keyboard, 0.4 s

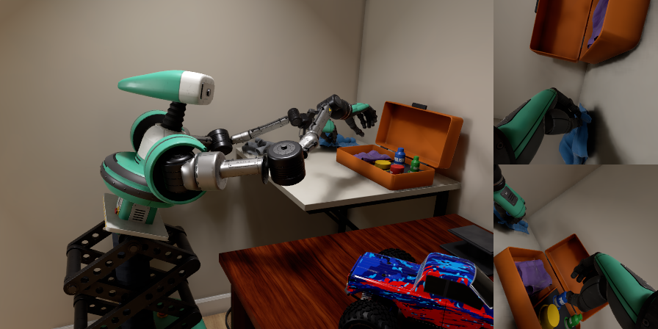R 417 325 1428, 58 79 21, 47 -53 71, 26, tips 15 26 124, 21 67 125, 4 67 126, -12 68 121, -28 69 109. L 373 453 1756, 38 74 56, -92 33 20, 0, tips 15 -43 125, 21 -58 127, 4 -48 126, -13 -47 121, -28 -49 109. Base. Camera 498, 0 31 95, 100 -1 0

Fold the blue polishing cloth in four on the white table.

R> x1 L> d1 r1 s8 q1 l1
